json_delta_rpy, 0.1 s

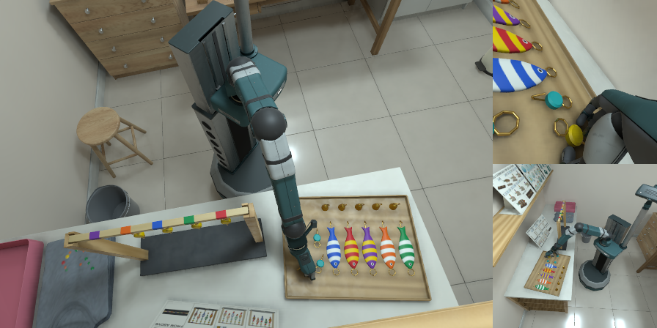R 609 -379 784, -4 -6 -100, 86 -50 0, 24, tips 16 20 106, 17 73 108, 6 44 75. Base. Camera 566 -494 1908, -32 26 -91, 79 61 -10

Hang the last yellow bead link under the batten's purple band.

{"arm": {"position": {"x": -0.3, "y": 0.5, "z": -0.7}, "grip": 0.25}}
